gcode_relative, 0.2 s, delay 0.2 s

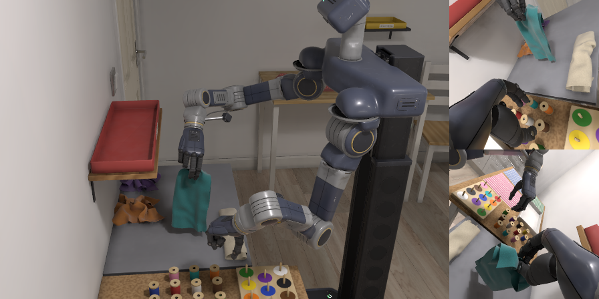R 493 21 230, 17 7 -98, -1 100 7, 0, tips 17 43 122, 23 59 125, 7 55 124, -10 43 56, -22 42 51. L 416 283 142, 7 -7 -100, -70 70 -10, 44, tips 15 -17 124, 24 -77 125, 7 -77 125, -10 -40 66, -21 -39 59. Base. Camera 508 1289 942, -8 -89 -44, -100 9 0

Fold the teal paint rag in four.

T1 G91 G1 X-0.1 Y-3.9 Z-2.5
T2 G91 G1 X0.0 Y0.0 Z0.0 A0.0 B0.0 C0.0 S44.6
